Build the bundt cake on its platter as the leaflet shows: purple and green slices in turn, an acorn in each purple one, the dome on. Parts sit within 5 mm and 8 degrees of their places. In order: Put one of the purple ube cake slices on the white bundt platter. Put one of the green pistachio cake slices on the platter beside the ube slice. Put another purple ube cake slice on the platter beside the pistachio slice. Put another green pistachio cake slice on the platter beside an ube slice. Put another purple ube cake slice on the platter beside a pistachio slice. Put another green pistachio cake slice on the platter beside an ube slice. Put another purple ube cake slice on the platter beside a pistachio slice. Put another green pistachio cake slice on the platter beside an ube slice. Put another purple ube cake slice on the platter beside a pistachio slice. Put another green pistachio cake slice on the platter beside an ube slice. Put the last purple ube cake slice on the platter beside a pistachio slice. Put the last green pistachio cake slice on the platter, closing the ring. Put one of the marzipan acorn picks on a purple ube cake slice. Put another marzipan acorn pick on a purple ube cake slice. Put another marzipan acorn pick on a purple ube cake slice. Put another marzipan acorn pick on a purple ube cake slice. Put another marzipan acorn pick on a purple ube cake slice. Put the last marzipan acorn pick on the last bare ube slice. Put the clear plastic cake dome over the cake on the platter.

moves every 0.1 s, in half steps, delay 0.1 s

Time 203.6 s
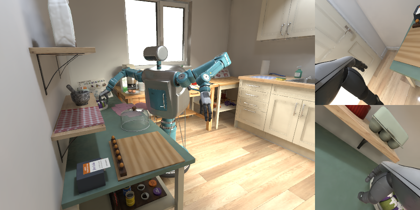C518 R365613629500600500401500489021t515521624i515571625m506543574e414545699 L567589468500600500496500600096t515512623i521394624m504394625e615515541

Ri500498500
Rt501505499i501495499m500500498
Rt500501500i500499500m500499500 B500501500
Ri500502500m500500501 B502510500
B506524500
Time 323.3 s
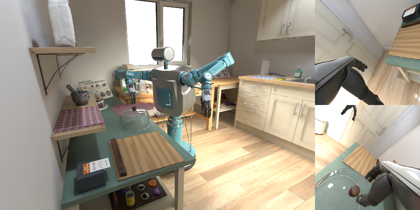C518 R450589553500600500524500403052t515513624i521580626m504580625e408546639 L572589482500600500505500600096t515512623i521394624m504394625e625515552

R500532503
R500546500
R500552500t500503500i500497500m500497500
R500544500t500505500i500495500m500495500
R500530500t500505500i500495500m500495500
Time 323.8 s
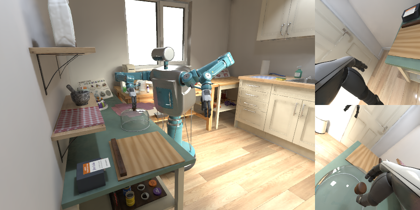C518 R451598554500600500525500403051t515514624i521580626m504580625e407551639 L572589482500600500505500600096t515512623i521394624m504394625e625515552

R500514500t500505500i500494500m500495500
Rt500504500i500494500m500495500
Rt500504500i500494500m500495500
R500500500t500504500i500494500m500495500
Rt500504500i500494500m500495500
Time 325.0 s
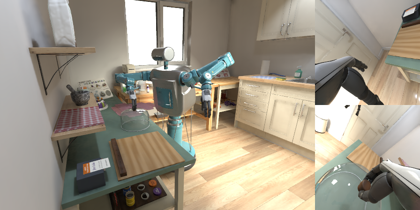C518 R451602554500600500525500403026t515525624i522567626m504566625e407553640 L572589482500600500505500600096t515512623i521394624m504394625e625515552

R495460506500502500500
R483442530500510500500t502522493i499484495m500493497e491464536
R467438555500518500500t503524492i499483494e487462562
R453450575500524500500t504527491i499481494m501492497e485470588
R446466587500528500500
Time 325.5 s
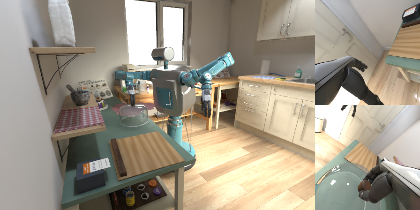C518 R447592560500600500518500402026t514526624i522567626m504566625e406548647 L572589482500600500505500600096t515512623i521394624m504394625e625515552

R444474590500530500500
R443476592500530500500
R441476593502530501500
R441476593503530500500
R443476592501530498500
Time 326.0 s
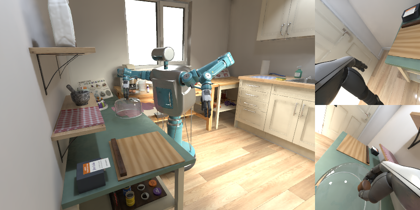C518 R432585584500600499491499400025t515526624i522566626m504566625e405546675 L572589482500600500505500600096t515512623i521394624m504394625e625515552

R443474592500530500500
R441474593502532501500
R441476593502532501500
R443476592503530500500
R443476592503530500500
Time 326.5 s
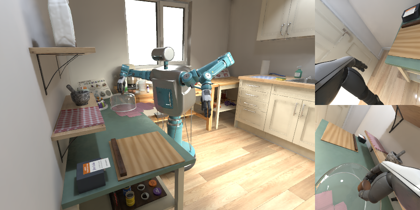C518 R416579609500600499463499407025t515526624i522566626m504566625e416548702 L572589482500600500505500600096t515512623i521394624m504394625e625515552

R443476592500530500500
R443476592500530500500
R441476593502530501500e545518543
R443476592502530501500e540520534
R439478589500530500500e536518529
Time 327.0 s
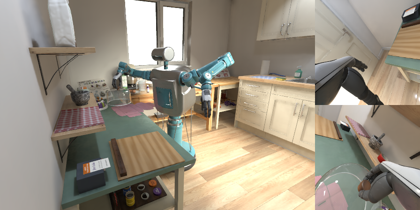C518 R401573634500600500439500421025t515526624i522566626m504566625e430552719 L572589482500600500505500600096t515512623i521394624m504394625e625515552

R437478590500532500500t505526491i498481493e531512522
R433482588502532501500e523510517
R430486582502530501500
R423488578502530501500
R418492574502530501500
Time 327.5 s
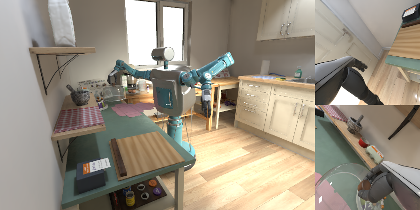C518 R381569660500600499417500444025t517526624i522567626m504565625e438555725 L572589482500600500505500600096t515512623i521394624m504394625e625515552

R413496565502532501500
R407498559502532501500
R401498547502532501500
R397498536502530501500
R391498520500530503500t501526491
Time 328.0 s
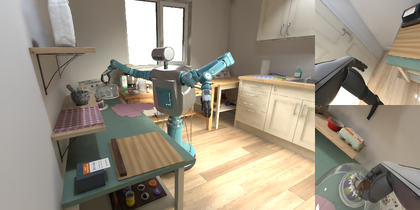C518 R359568675501600500405501467025t517526624i522567626m504565625e434552722 L572589482500600500505500600096t515512623i521394624m504394625e625515552

R391498507500530503500
R396498493500530503500
R406498483503528502500
R428496480502520504500
R451496482500514503500
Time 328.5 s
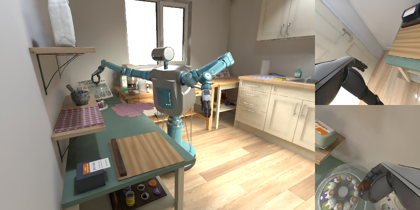C518 R330569677501600500400501496025t516526624i522567626m504565625e415547701 L571589482500600500505500600096t515512623i521394624m504394625e625515552

R474496488
R487496491
hold
R500496497502500501500
hold
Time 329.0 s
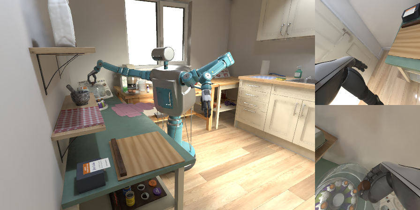C518 R325569675500600500400500500025t516526624i522567626m504565625e413546697 L572589482500600500505500600096t515512623i521394624m504394625e625515552

hold
hold
hold
hold
R501496498
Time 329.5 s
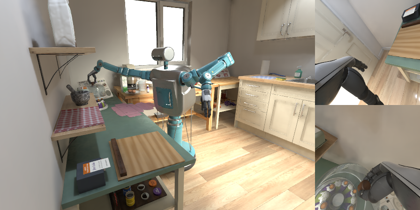C518 R325569675500600500400500501025t516526624i522567626m504565625e413546697 L572589482500600500505500600096t515512623i521394624m504394625e625515552

hold
hold
hold
R501516498499500502500
R501536498500500503500
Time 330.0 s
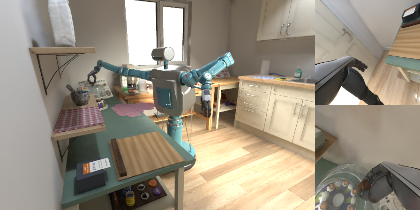C518 R325569675500600500400500501025t516526624i522567626m504565625e413547698 L572589482500600500505500600096t515512623i521394624m504394625e625515552

R500560500
R500574500
R502582501
R502578501
R502564501
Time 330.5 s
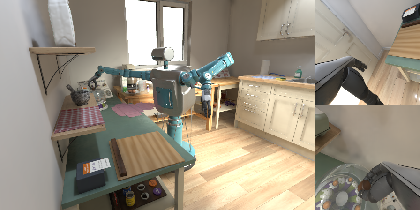C518 R325585675499600501400499501025t516526624i522567626m504565625e416551702 L571589482500600500505500600096t515512623i521394624m504394625e625515552

R501550498
R500532500
R500518500t501520494i499485495m500494498
R502508501t500507499i499495499m500498500
Rt500499500i500501500m500501500
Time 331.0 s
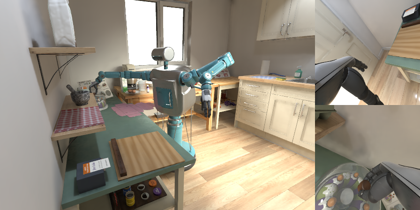C518 R325599675499600500400499501026t516525624i522567626m504565625e416553704 L572589482500600500505500600096t515512623i521394624m504394625e625515552

R500500500t500499500i500501500m500501500
Rt500499500i500502500m500502500
Rt500498500i500502500m500502500
Rt500495500i500506500m500506500
Rt500490499i500510499m500511499
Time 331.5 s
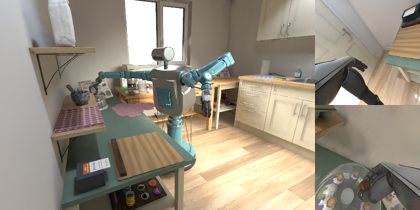C518 R325599675499600500400499501033t516522625i522571626m504569626e416553703 L572589482500600500505500600096t515512623i521394624m504394625e625515552

Rt499491500i500510500m500511500
Ri500506500
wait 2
Rt500501500
Rt500501500
hold
R502488501
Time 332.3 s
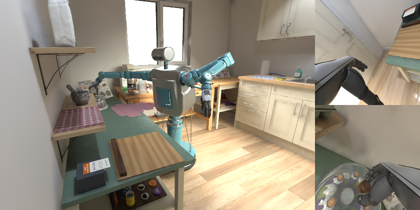C518 R325599675499600500400499501052t515513625i522580626m504580625e416553703 L572589482500600500505500600096t515512623i521394624m504394625e625515552

R502466501
R518444499
R546430494
R576436494
R598456492498500499500
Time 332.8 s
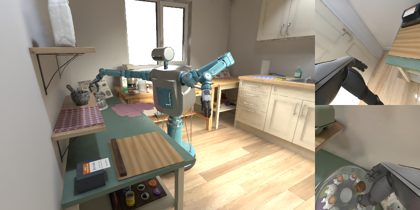C518 R331586674498600500400498501052t515513625i522580626m504580625e421551710 L572589482500600500505500600096t515512623i521394624m504394625e625515552

R608476492
R610488492
R598496492
R575500493
R546502494
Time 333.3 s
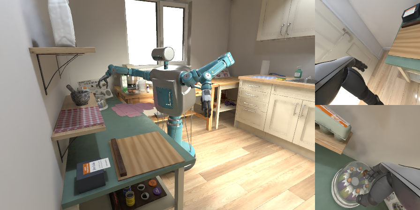C518 R356581672498600500400498501052t515513625i522580626m504580625e433549722 L572589482500600500505500600096t515512623i521394624m504394625e625515552

R520502497e505506504
R504500498500500497500
R500500500500500497500
hold
hold
